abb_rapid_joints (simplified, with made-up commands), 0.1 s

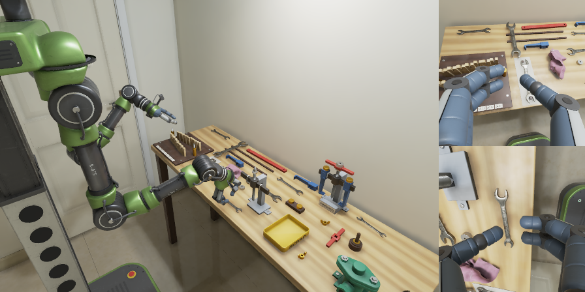R joints 12 -5 112 13 -56 164, 531 -292 918, 21 1 -98, -98 -2 -21, 21, tips 0 -20 129, 12 18 130, -12 19 130. L joints 10 -2 133 55 -95 73, 538 169 1111, 75 -16 -64, -21 -98 0, 21, tips 0 19 145, 12 -19 147, -12 -19 147. Torso joints 694. Base. Camera -20 -980 1679, 51 70 -50, 80 -60 -2
T_ROB_R: MoveAbsJ [12.4,-5.2,112.1,12.9,-56.4,164.5], v10, fine, tool0;
T_ROB_R: g_MoveTo 20.8;
T_ROB_R: Set_thumb [0.0,-19.5,129.1];
T_ROB_R: Set_index [11.5,18.1,130.4];
T_ROB_R: Set_middle [-11.5,18.7,130.1];
T_ROB_L: MoveAbsJ [10.0,-2.1,132.9,55.1,-95.3,72.6], v10, fine, tool0;
T_ROB_L: g_MoveTo 21.4;
T_ROB_L: Set_thumb [0.0,19.5,145.3];
T_ROB_L: Set_index [11.5,-19.0,146.7];
T_ROB_L: Set_middle [-11.5,-19.0,146.5];
Set_torso [693.8];
Set_base [0.0,0.0,0.0];

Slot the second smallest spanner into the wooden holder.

T_ROB_R: MoveAbsJ [11.4,-3.5,106.2,13.2,-52.2,163.6], v300, fine, tool0;
T_ROB_R: g_MoveTo 22.7;
T_ROB_R: Set_thumb [0.0,-20.6,129.6];
T_ROB_R: Set_index [11.5,18.9,130.9];
T_ROB_R: Set_middle [-11.5,19.6,130.5];
T_ROB_L: MoveAbsJ [10.0,-2.0,132.8,55.0,-95.3,72.7], v10, fine, tool0;
T_ROB_L: g_MoveTo 22.0;
T_ROB_L: Set_thumb [0.0,19.8,145.3];
T_ROB_L: Set_index [11.5,-19.4,146.8];
T_ROB_L: Set_middle [-11.5,-19.4,146.6];
Set_base [-0.1,0.1,0.0];
